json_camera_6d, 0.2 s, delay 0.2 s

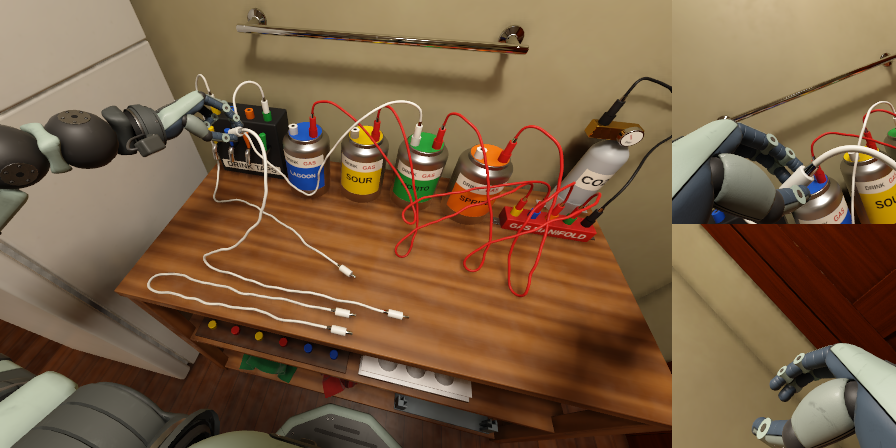R 644 7 363, 36 -80 47, 92 23 -31, 26, tips 12 20 104, 20 59 105, 5 58 105, -8 34 55. L -179 -163 484, 66 21 72, -17 98 -13, 10, tips 12 -28 104, 20 -50 105, 5 -51 104, -8 -36 47. Base. Head 13 50. Camera 583, 0 -64 -77
{"right": {"position": [0.644, 0.007, 0.363], "rotation": [-0.140, -0.548, -0.825, 0.922, 0.231, -0.310], "gripper": 0.026, "thumb": [0.012, 0.020, 0.104], "index": [0.020, 0.059, 0.105], "middle": [0.005, 0.058, 0.105], "ring": [-0.008, 0.034, 0.055]}, "left": {"position": [-0.179, -0.163, 0.484], "rotation": [0.735, 0.038, -0.676, -0.172, 0.976, -0.131], "gripper": 0.010, "thumb": [0.012, -0.028, 0.104], "index": [0.020, -0.050, 0.105], "middle": [0.005, -0.051, 0.104], "ring": [-0.008, -0.036, 0.047]}, "base": [0.000, 0.000, 0.000], "head": [0.230, 0.872]}

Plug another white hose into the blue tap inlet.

{"right": {"position": [0.644, 0.007, 0.363], "rotation": [-0.139, -0.548, -0.825, 0.922, 0.232, -0.309], "gripper": 0.026, "thumb": [0.012, 0.020, 0.104], "index": [0.020, 0.059, 0.105], "middle": [0.005, 0.058, 0.105], "ring": [-0.008, 0.034, 0.055]}, "left": {"position": [-0.212, -0.192, 0.509], "rotation": [0.689, -0.210, -0.694, 0.123, 0.977, -0.173], "gripper": 0.000, "thumb": [0.016, -0.048, 0.095], "index": [0.017, -0.038, 0.100], "middle": [0.005, -0.042, 0.099], "ring": [-0.008, -0.036, 0.047]}, "base": [0.000, 0.000, 0.000], "head": [0.227, 0.872]}
